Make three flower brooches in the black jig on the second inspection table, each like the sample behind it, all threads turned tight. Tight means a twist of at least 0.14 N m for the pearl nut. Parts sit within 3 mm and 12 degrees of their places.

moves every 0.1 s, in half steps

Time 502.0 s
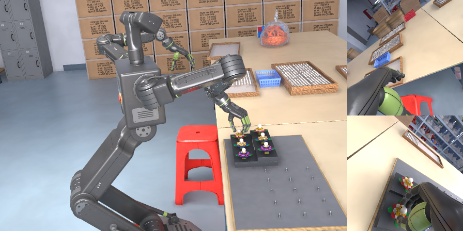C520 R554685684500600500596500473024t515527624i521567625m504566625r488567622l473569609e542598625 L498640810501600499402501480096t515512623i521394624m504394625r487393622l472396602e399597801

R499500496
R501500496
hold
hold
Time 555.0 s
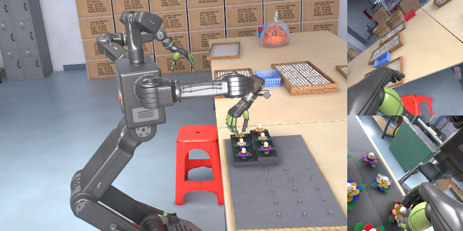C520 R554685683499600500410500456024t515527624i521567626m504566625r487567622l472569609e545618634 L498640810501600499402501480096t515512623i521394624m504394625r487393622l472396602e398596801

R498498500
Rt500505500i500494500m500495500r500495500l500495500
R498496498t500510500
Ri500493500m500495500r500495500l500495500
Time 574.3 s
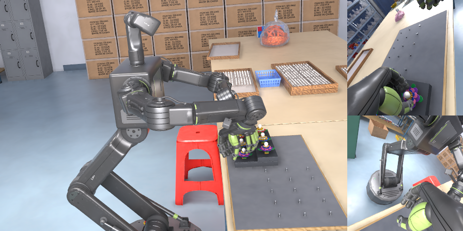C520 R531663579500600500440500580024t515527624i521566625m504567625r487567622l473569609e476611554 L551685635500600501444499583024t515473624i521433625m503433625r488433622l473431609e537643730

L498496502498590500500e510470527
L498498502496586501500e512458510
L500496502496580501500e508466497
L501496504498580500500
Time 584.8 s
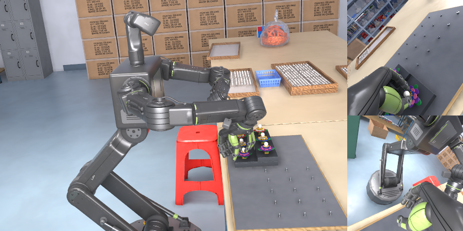C520 R531663579500600500440500580024t515527624i521566625m504567625r487567622l473569609e476611554 L551684635500600500408500540008t515464623i521440625m504442625r487445622l472443609e539633722

Lt500503500i500498500m500497500r500497500l500497500
Lt500505500i500496500m500495500r500495500l500495500
Lt500507500i500494500m500493500r500489500l499489500
Lr500492500l500491500
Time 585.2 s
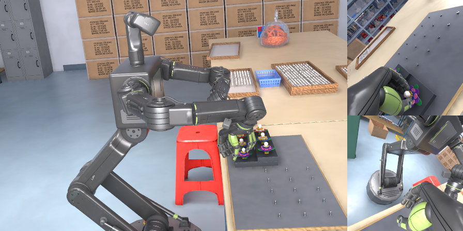C520 R531663579500600500440500580024t515527624i521566625m504567625r487567622l473569609e476611554 L551684635500600500408500540018t515469624i521436625m504437625r487439622l472437609e539633722

Li500498500r500494500
Ll501498500
Lt500501501
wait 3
L500498500m500500501
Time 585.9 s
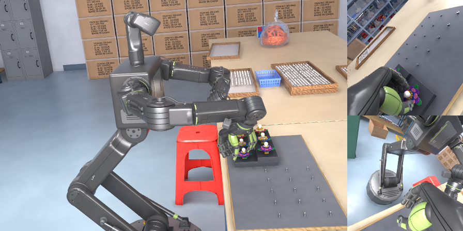C520 R531663579500600500440500580024t515527624i521566625m504567625r487567622l473569609e476611554 L551684635500600500408500540024t515473625i521434625m504434625r487433622l472431609e539633722

L502498498500506500500
L500498498500540500500e506490525
L498498502500576500500
L499498504498594500500
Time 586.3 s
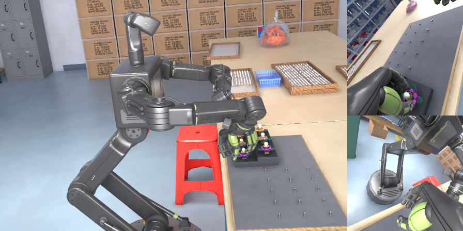C520 R531663579500600500440500580024t515527624i521566625m504567625r487567622l473569609e476611554 L551685634500600501430499571024t515473625i521434625m504433626r487433622l472431609e540632727

L499498504498594500500e507478545
L501496504498586500500
L500494502498576500500
L498496502496574501500
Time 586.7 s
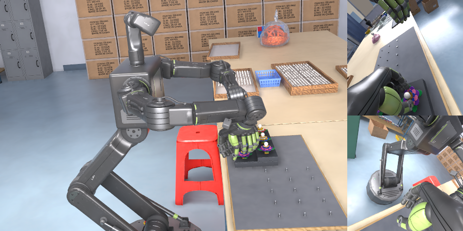C520 R531663579500600500440500580024t515527624i521566625m504567625r487567622l473569609e476611554 L551684634500600501485499599024t515473625i521434625m504433626r487433622l472431609e541629734

L499498504498572502500
L501498504498572500500
L498498502498578500500
L498498502500586500500
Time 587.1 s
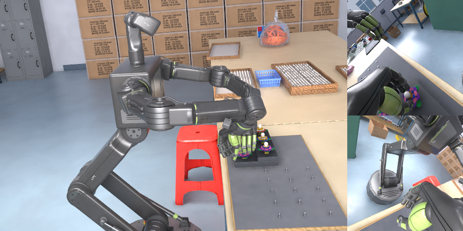C520 R531663579500600500440500580024t515527624i521566625m504567625r487567622l473569609e476611554 L551684635500600500541500591024t515473625i521434625m504433626r487433622l472431609e539634728

L496496501500572500500
L496498501498540500500
hold
hold
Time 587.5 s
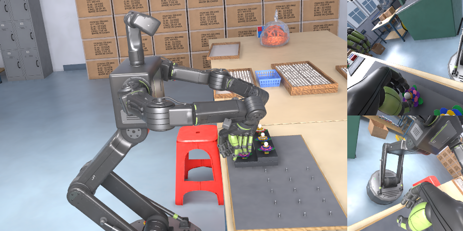C520 R531663579500600500440500580024t515527624i521566625m504567625r487567622l473569609e476611554 L551684635499600499563501577024t515473625i521434625m504433626r487433622l472431609e538636719

hold
hold
L501496504
L503496506t500494500i500504501m500506500r500506500l500505500
hold
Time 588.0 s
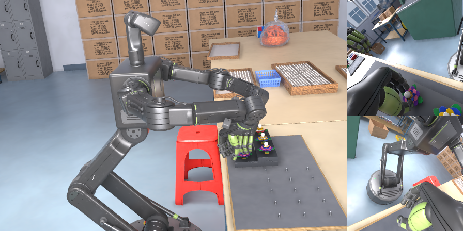C520 R531663579500600500440500580024t515527624i521566625m504567625r487567622l473569609e476611554 L551684635500600500563500577022t515472625i521434625m504435626r487434622l472432609e538635720

Lt500494500i500505500m500506500r500506500l500505500
Lt500498499m500501499r500504500l500505500
Lt501494498i500505498m500502499
Lt501490497i500507498m500503499
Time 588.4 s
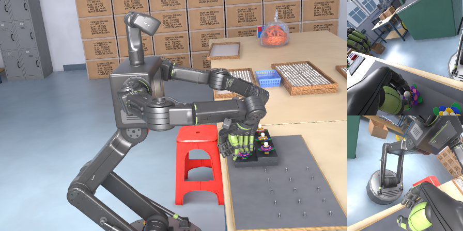C520 R531663579500600500440500580024t515527624i521566625m504567625r487567622l473569609e476611554 L552684635500600500563500578011t515466624i521439625m504440625r487441622l472439609e538635720

L498498502500494500500r500505500l500505500e502492502
L498498502502462498500t500496499i499504499
L498498502502430498500t500496499i499504499
L497498505498422500500t501495499i499505499
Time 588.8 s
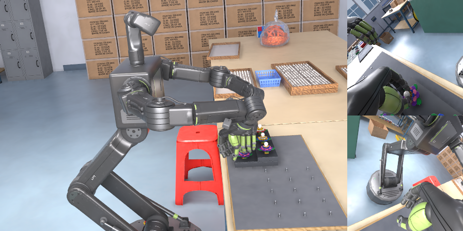C520 R531663579500600500440500580024t515527624i521566625m504567625r487567622l473569609e476611554 L552684635501600501540499592008t514464624i521440625m504441625r487446622l472444609e539634727

L496496503498424500500t502493498
L496498503500426500500t503492497i500506498m500502499
L496498501500426500500t503491497e502492514
L496498501500426500500e495532505
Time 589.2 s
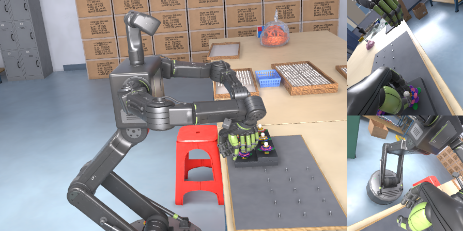C520 R531663579500600500440500580024t515527624i521566625m504567625r487567622l473569609e476611554 L551684635500600501484499599007t514464623i521441625m504441625r487446622l472444609e541630735

L498498500500418500500e491550491
L498498502500412500500
L498496500500410498500
L498496500500422498500
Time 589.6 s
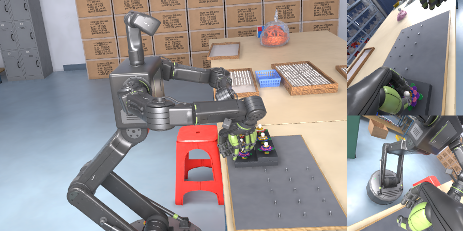C520 R531663579500600500440500580024t515527624i521566625m504567625r487567622l473569609e476611554 L551684635500600500429500570007t514463623i522441625m504441625r487446622l472444609e539638730

L498498500500454500500
hold
hold
hold
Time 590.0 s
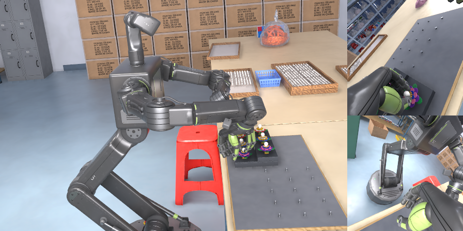C520 R531663579500600500440500580024t515527624i521566625m504567625r487567622l473569609e476611554 L551684635500600499416500555007t514463623i522441625m504441625r487446622l472444609e538639726

hold
Lt503492498m500503499
Lt501497499i500503499m500501499
Lt500501500i500499500m500499500
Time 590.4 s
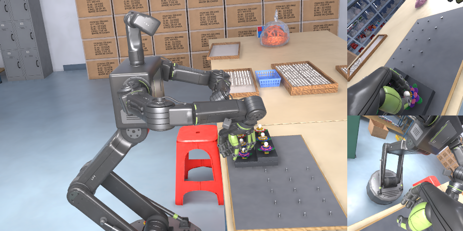C520 R531663579500600500440500580024t515527624i521566625m504567625r487567622l473569609e476611554 L551684635500600500416500555007t515464624i522441625m504442625r487446622l472444609e538639726

Lt500503500i500497500m500497500r500497500l500497500
Lt500504500i500495500m500495500r500495500l500495500
Lt500506500i500494500m500493500r500490500l501491500
Lt500506500r500492499l501492500
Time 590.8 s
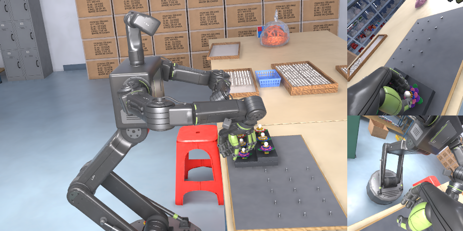C520 R531663579500600500440500580024t515527624i521566625m504567625r487567622l473569609e476611554 L551684635500600500416500555017t514468624i522436625m504437625r487441622l472439609e538639726

Lt501504501i499498500r500492500l500492500
hold
hold
R498498502500456500500t500491500i500509500m500509500r500509500l500509500 L498492502
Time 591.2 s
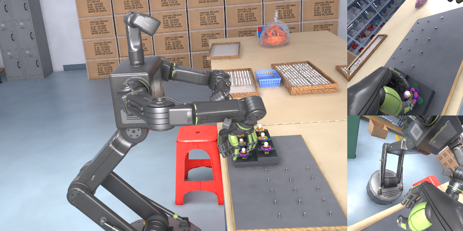C520 R531663579500600500440500580024t515527624i521566625m504567625r487567622l473569609e476611554 L551684635500600500416500555024t515472625i521434625m504433625r487433622l472431609e538639726

R498498502500412500500t500484500i500516500m500514500r500515500l500514500 L498486502
R501496504500396500500m500514500r500514500e555466532 L500480502
R501496504500396500500i500508500r500509500e544442534 L499476508t500501500
R498494502500396500500l500504500e533448529 L496468529500498500500
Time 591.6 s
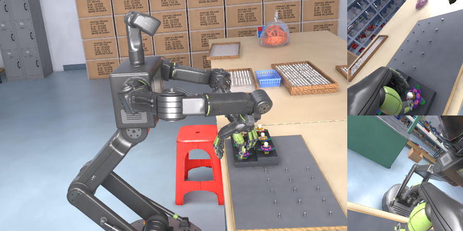C520 R532663579500600500402500521054t514512624i521582625m504581625r487582622l473582609e486604560 L551681635500600500416500555024t515472625i521434625m504433625r487433622l472431609e539637726

R496496503500396500500e519462521 L494464555502494500500
R496496503500398500500 L494466580500492500500
R498498502500396500500e496484503 L495474600500492500500
R501498504500398500500 L496478606500492500500
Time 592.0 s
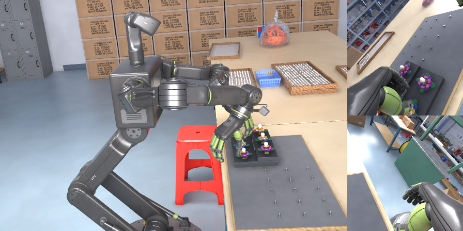C520 R531663579500600500416500446056t514511624i521582625m504582625r487583622l473585609e487598562 L550674651500600500414500550025t515473625i521434625m504433625r487433622l472431609e540634741

R498496502500396500500 L496478608500492500500
R498496502500396500500e461494480 L494478608502490502500e482486598
R498498502500396500500 L494478608502490502500e476480597
R498498502500398500500 L494478608500492500500e464484600
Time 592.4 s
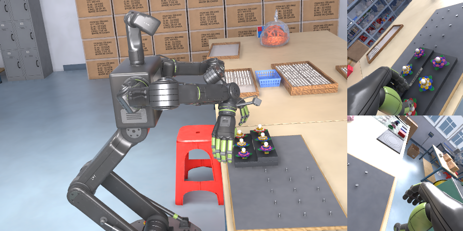C520 R531663579500600500480500402056t514511624i521582625m504582625r487583622l473585609e478597558 L549669675500600500410500544025t515473625i521434625m504433625r487433622l472431609e536631762

R499498506500406500500 L494478608500492500500e455484604
R508498525500442500500e478514487 L494478608500490502500
R517504546500478500500e530500512 L496478608502490502500
R531508572e572484534 L498478607502492500500
